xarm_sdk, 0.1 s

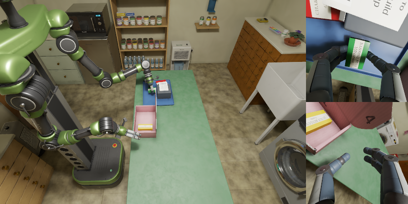R 474 -171 977, 82 -2 -58, 49 -51 71, 32, tips 0 -25 145, 12 24 147, -12 24 146. L 578 345 895, 14 3 -99, 23 -97 0, 40, tips 0 28 145, 12 -28 146, -12 -31 146. Base. Camera 577 -684 1870, 1 67 -74, 100 -2 -1
right.set_servo_cartesian([474.4, -171.0, 976.9, 129.0, -23.9, 70.3])
right.set_gripper_position(217)
right.move_thumb(0.0, -25.4, 145.2)
right.move_index(11.5, 23.6, 146.5)
right.move_middle(-11.5, 24.0, 146.4)
left.set_servo_cartesian([578.1, 344.6, 894.8, 179.9, -8.4, 13.5])
left.set_gripper_position(270)
left.move_thumb(0.0, 28.0, 144.7)
left.move_index(11.5, -27.8, 146.0)
left.move_middle(-11.5, -30.5, 146.2)
base.move(0.0, 0.0, 0.0)

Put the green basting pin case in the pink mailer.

right.set_servo_cartesian([473.9, -171.3, 977.0, 129.0, -24.0, 70.3])
right.set_gripper_position(215)
right.move_thumb(0.0, -25.2, 145.0)
right.move_index(11.5, 23.0, 146.7)
right.move_middle(-11.5, 24.1, 146.4)
left.set_servo_cartesian([562.3, 312.0, 937.0, 179.5, -10.1, 13.1])
left.set_gripper_position(170)
left.move_thumb(0.0, 17.6, 141.8)
left.move_index(11.5, -19.0, 144.0)
left.move_middle(-11.5, -19.9, 144.2)
base.move(-0.1, -0.1, 0.0)
